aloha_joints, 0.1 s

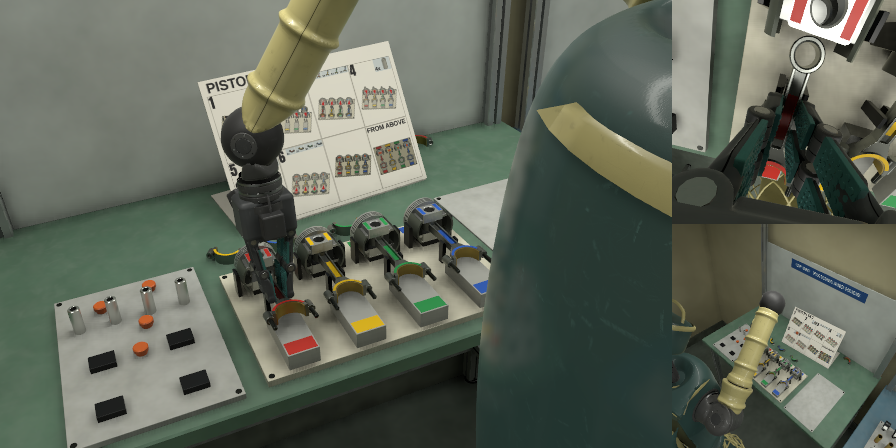R joints 128 -3 28 106 -27 -35 57, 636 50 70, -14 3 -99, -20 -98 -1, 15. Torso joints 740. Base. Camera -108 410 675, 72 -46 -52, -56 -82 -5
[2.235, -0.053, 0.496, 1.849, -0.478, -0.615, 0.999, 0.13, 0.740, 0.000, 0.000, 0.000]

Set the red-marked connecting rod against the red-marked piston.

[2.235, -0.049, 0.497, 1.842, -0.476, -0.625, 0.993, 0.00, 0.741, 0.000, 0.000, 0.000]
